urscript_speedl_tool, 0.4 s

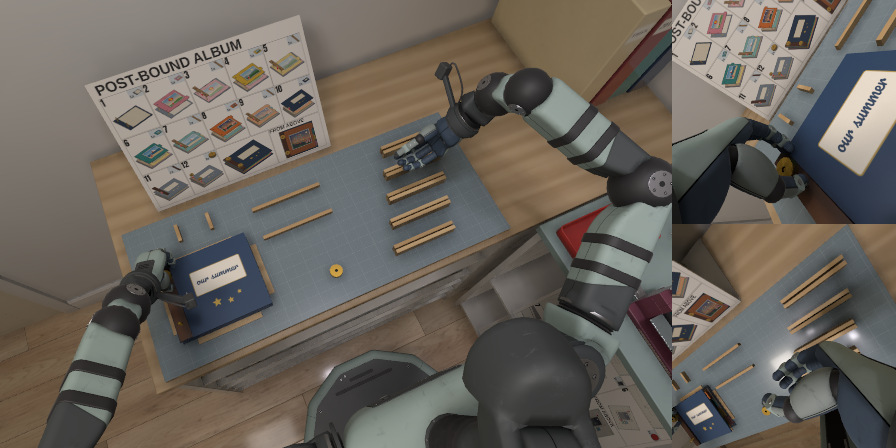R 128 764 441, -87 28 -40, 19 95 26, 17, tips 13 24 104, 17 54 105, 3 54 105, -11 55 102. L -325 893 239, 2 100 -1, 21 -1 -98, 32, tips 12 -19 104, 20 -60 105, 10 -67 106, -8 -34 53. Base. Camera 952, 1 93 37, 100 -1 0

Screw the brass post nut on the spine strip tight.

speedl(in_tool([0.002, -0.001, 0.004, 0.00, 0.00, 0.00]), a=5) # right
rq_move(200) # right
set_thumb([0.000, 0.000, 0.000]) # right
set_index([0.000, 0.000, 0.000]) # right
set_middle([0.000, 0.000, 0.000]) # right
set_ring([0.000, 0.000, 0.000]) # right
speedl(in_tool([-0.004, 0.001, 0.002, 0.01, -0.01, -1.80]), a=5) # left
rq_move(163) # left
set_thumb([0.000, 0.000, 0.000]) # left
set_index([0.000, 0.000, 0.000]) # left
set_middle([-0.002, 0.001, 0.001]) # left
set_ring([0.000, 0.000, 0.006]) # left
set_base([0.000, 0.001, 0.005])
